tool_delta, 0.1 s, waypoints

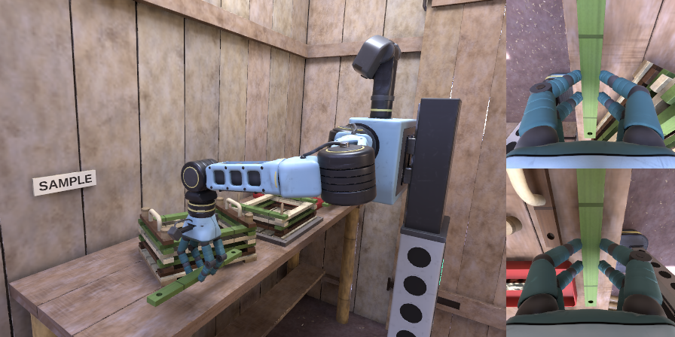R 405 394 1438, 0 100 0, 82 0 -57, 20, tips 19 -18 131, 19 19 131, -19 18 131, -19 -18 130. L -105 367 671, 0 100 0, -83 0 56, 20, tips 19 18 130, 19 -18 131, -19 -19 131, -19 18 130. Base. Camera 437, 1 19 98, 100 -4 0

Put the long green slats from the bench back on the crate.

R464484471500500498486t500515494i500476489m500477490r500521491 L501501432500500500486t500485495i500523489m500523489r500478491
